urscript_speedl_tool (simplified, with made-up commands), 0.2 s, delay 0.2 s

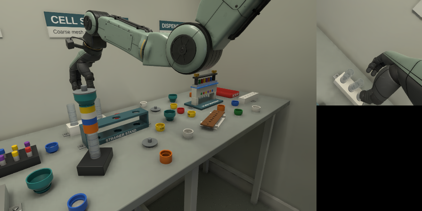R -292 163 663, 1 100 0, -78 1 63, 57, tips 20 18 149, 30 94 150, 8 95 149, -14 49 80. Base. Camera 320, -1 33 94, 100 3 0

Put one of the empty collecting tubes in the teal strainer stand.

speedl(in_tool([0.007, 0.002, 0.013, 0.00, 0.00, 0.00]), a=5)
rq_move(128)
set_thumb([0.000, 0.000, 0.000])
set_index([0.000, 0.000, 0.000])
set_middle([0.000, 0.000, 0.000])
set_ring([0.000, 0.000, 0.000])
set_base([0.000, 0.000, 0.00])
